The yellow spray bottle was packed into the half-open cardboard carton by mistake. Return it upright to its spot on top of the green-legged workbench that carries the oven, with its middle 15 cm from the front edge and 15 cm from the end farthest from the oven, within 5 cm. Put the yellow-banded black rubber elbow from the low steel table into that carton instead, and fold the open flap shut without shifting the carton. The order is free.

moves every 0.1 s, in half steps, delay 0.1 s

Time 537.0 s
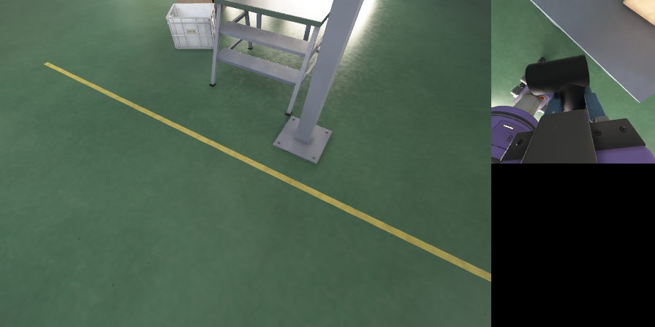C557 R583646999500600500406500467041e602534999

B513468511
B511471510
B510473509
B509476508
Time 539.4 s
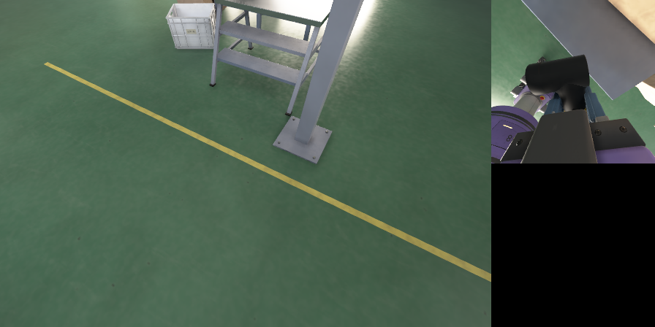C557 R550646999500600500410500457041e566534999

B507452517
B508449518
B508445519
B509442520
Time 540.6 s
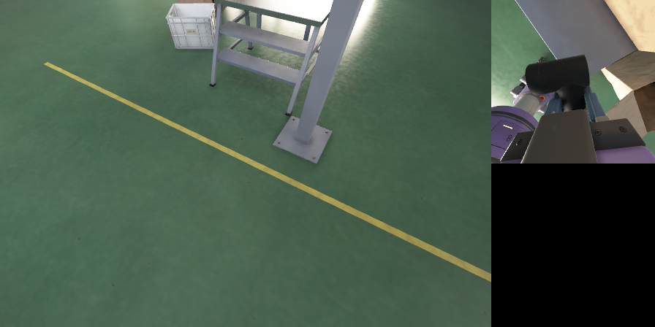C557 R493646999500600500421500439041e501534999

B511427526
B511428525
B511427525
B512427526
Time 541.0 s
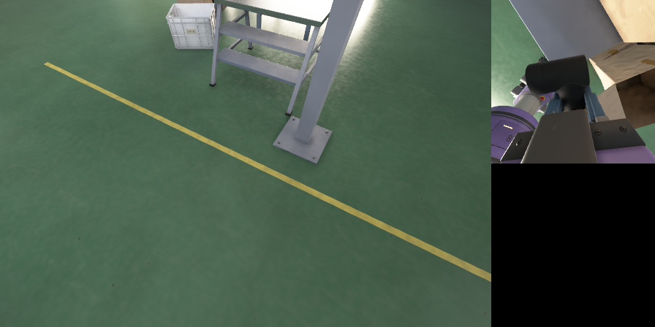C557 R474646999500600500425500434041e482534999

B511428526
B511430525
B511431524
B510433523
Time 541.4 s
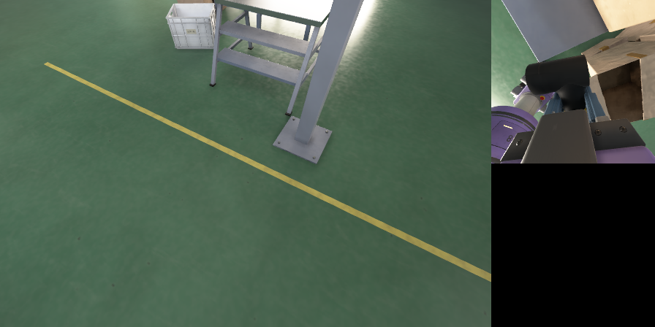C557 R452646999500600500431500428041e457534999

B509435523
B510437522
B509440521
B508443520
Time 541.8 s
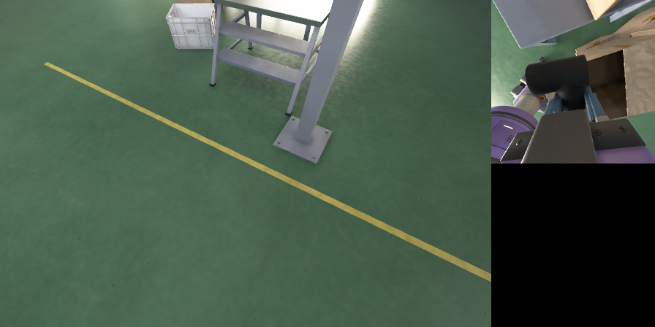C557 R430646999500600500436500423041e430534999

B508446519
B508449518
B507452517
B506456516
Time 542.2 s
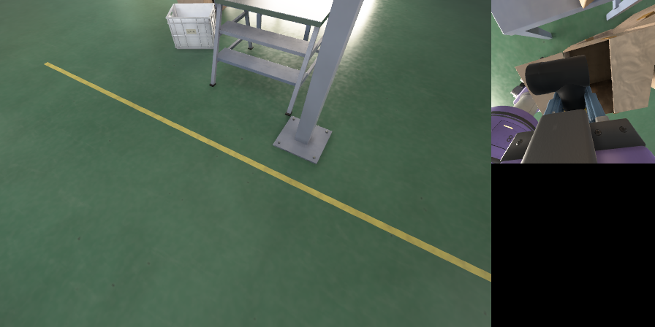C557 R415646999500600500441500419041e412534999

B506460514
B505464513
B504469511
B504473509
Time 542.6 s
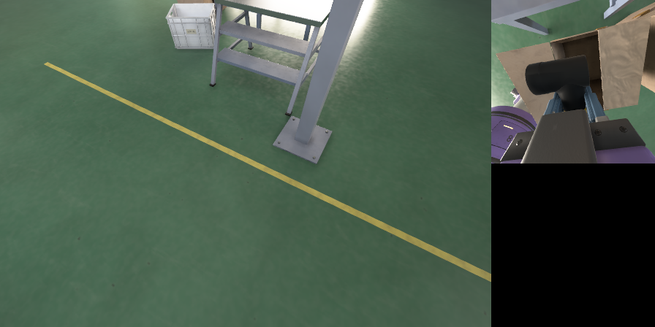C557 R405646999500600500444500417041e402534999

B504478508
B503482507
B501487505
B501491503
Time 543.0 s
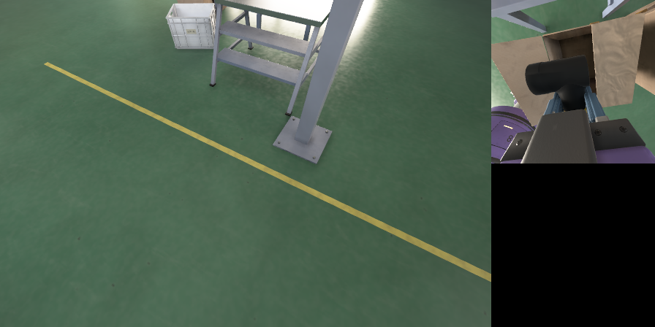C557 R398646999500600500446500416041e394534999

hold
hold
hold
hold
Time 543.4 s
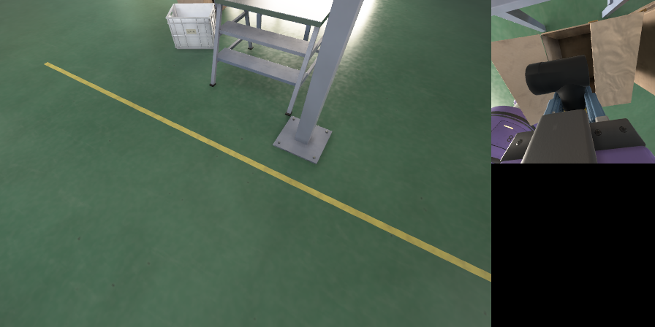C557 R398646999500600500446500416041e393534999

hold
R494524505
R491554508
R487578510
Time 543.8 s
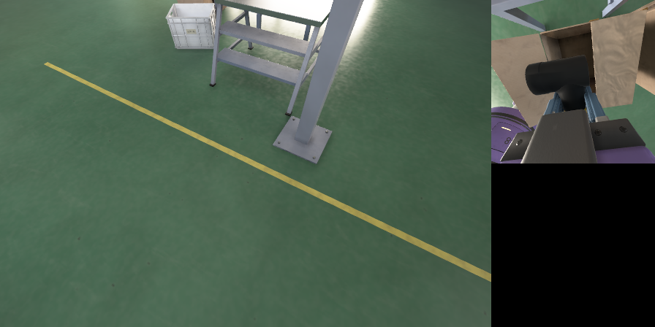C557 R397650999500600500446500416041e392536999

R482590514
R482598514500502500500
R486598512
R491600511
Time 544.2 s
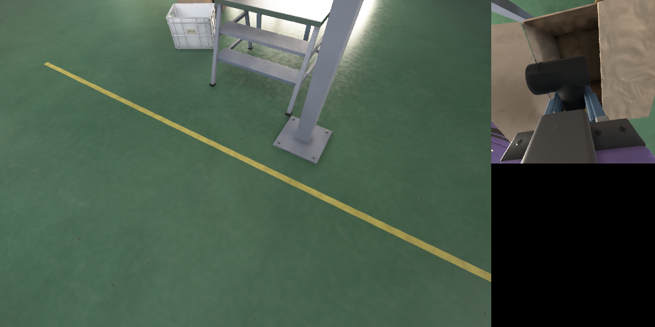C557 R394674999500600501445501416041e390555999

R495600506
R498602506
R500600503
R501600506
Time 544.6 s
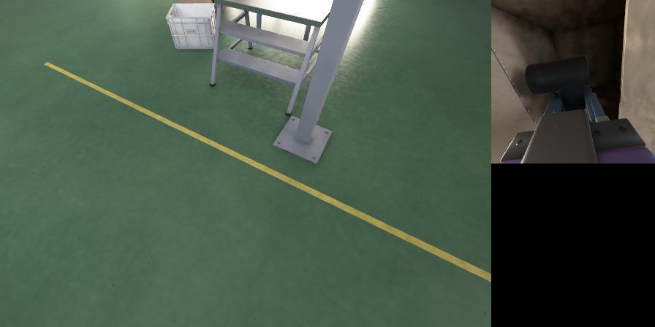C557 R393694999500600501445501416041e391570999

R500600503
R500600500
R502602504
R502600504
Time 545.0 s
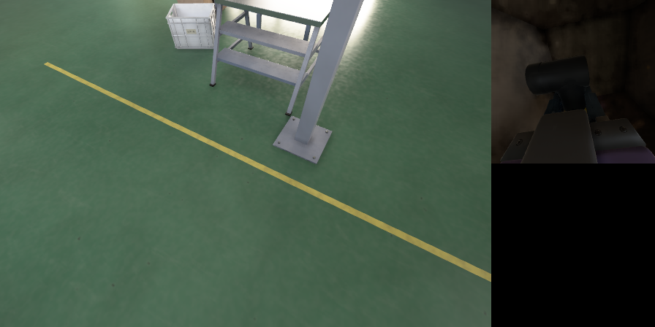C557 R393720999500600501445501416041e392597999

R502598501
R502600504
R498598499
R496590502
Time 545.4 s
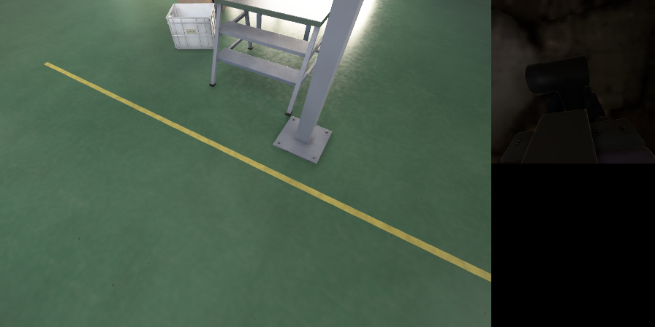C557 R393740999500600501445501416041e394615999

R499578502
R502562504
R502544501
R501534506
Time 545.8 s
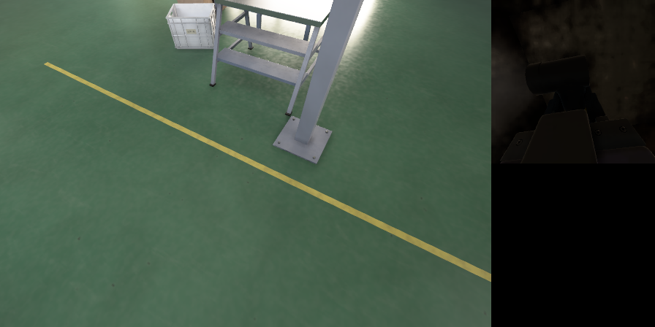C557 R393757999499600501446500416041e395633999

R502526501
R500514500
hold
hold
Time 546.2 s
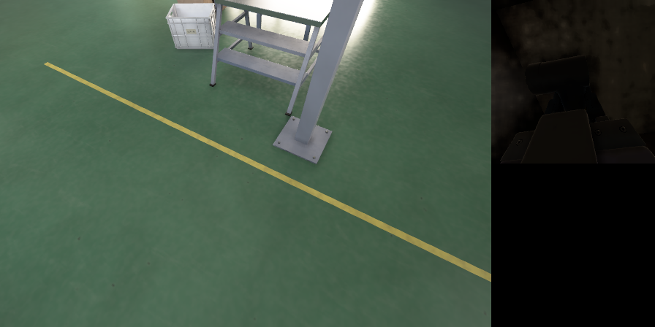C557 R393762999500600500446500416041e395640999

hold
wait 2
R499498502500500500521
hold
hold
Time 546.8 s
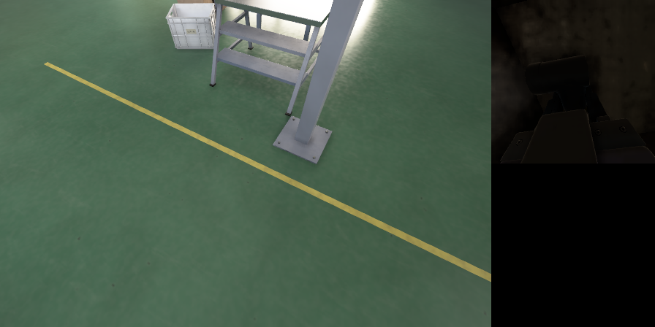C557 R393762999500600500445500416053e395640999

hold
hold
hold
R500480500
R502452501
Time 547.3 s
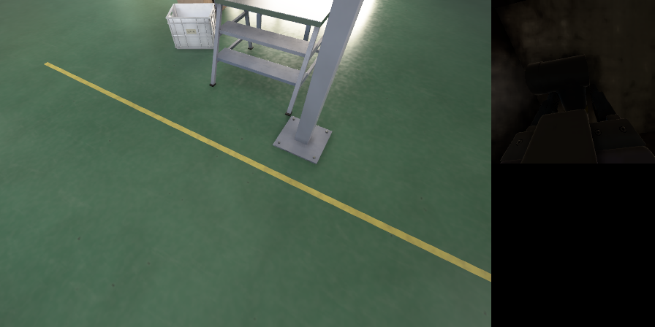C557 R393762999500600500445500416062e395638999

R500424500
R500404497
R501394498
R504390501
